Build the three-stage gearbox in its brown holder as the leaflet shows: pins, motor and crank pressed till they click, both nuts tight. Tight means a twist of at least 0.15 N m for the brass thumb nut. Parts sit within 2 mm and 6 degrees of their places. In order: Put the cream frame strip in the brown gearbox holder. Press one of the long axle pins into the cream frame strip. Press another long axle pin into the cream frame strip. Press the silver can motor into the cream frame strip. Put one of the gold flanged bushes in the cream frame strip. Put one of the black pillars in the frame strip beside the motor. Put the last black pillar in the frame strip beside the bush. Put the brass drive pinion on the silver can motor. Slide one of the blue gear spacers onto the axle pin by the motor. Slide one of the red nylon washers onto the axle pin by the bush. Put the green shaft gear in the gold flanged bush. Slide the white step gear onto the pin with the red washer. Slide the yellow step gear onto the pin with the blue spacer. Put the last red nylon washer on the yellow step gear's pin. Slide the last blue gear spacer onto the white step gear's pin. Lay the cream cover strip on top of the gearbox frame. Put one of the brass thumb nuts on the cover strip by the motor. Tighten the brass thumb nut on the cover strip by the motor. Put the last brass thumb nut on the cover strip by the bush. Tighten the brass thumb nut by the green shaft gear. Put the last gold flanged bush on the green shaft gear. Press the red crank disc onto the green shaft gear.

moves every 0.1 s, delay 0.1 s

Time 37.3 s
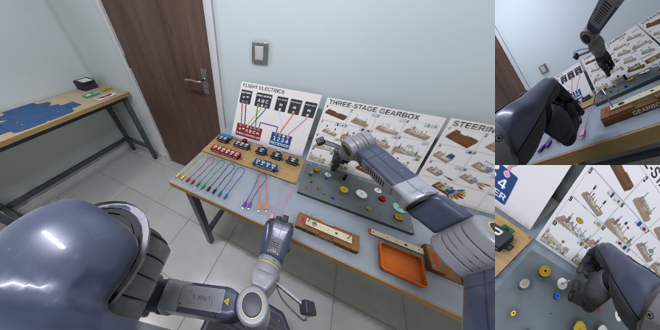C546 R592630374502600503544497590006t517531606i518560607m506543574r490540566l479539559e601579273 L533629307539565566481575437000t521456580i518452625m506457574r490460566l478462560e431634265

R499511498
R499512498
R499510499
R499507499
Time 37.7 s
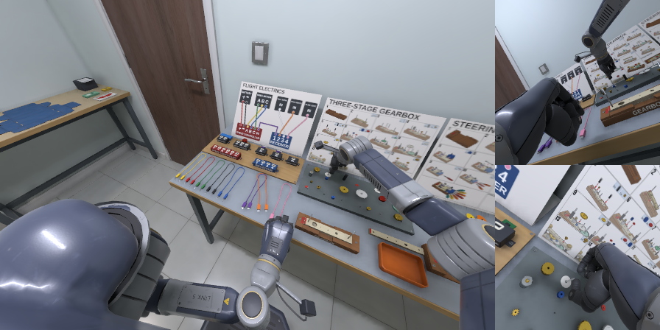C546 R592635374502600503544497590005t517532606i518562608m507543574r490540566l478539560e600582272 L533629307539565566481575437000t521456580i518452625m506457574r490460566l478462560e431634265

R500504499
R500502499
hold
hold
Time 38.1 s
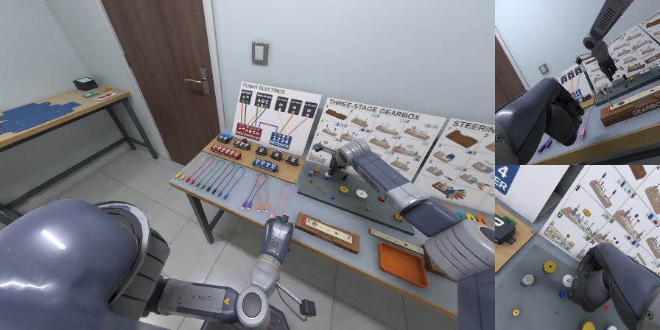C546 R592636374502600503544497590005t517532606i518562608m507543574r490540566l478539560e600583272 L533629307539565566481575437000t521456580i518452625m506457574r490460566l478462560e431634265

hold
hold
hold
R499498499
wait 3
Rt500505500i500495500
hold
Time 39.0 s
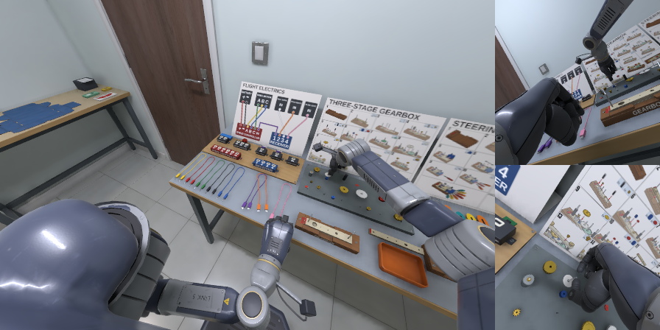C546 R592636374502600503544497590004t517533606i518561608m507543574r490540566l478539560e600582272 L533629307539565566481575437000t521456580i518452625m506457574r490460566l478462560e431634265

hold
Ri501495500
Ri501495500
Rt500497500i501495500
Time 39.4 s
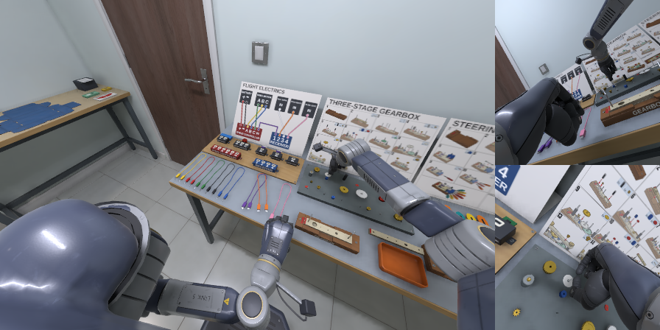C546 R592636374502600503544497590000t517537606i519555608m507543574r490540566l478539560e600582272 L533629307539565566481575437000t521456580i518452625m506457574r490460566l478462560e431634265

Rt500499499i500499499
Rt500502498i500497498m500500498r500500498l501500498
Rt500504500i500498500m499500500r499500500l501500500
Rt500504501m500500501
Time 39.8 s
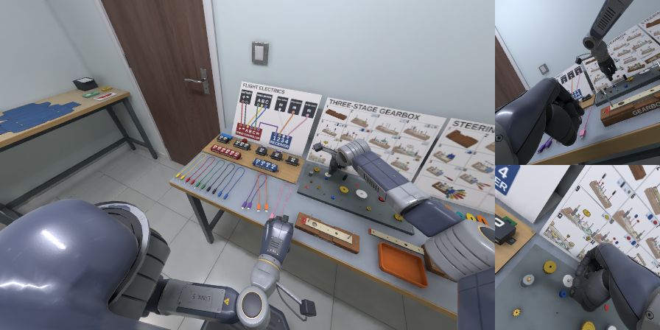C546 R592636374502600503544497590000t517538605i519551607m506543573r490540565l479539559e600582272 L533629307539565566481575437000t521456580i518452625m506457574r490460566l478462560e431634265

Rt500504501r500500501l500500501
Rt500500499m500500501
Rt501502498i501497498m500500498r500500498l500500498
R500498499m500500497r500500497
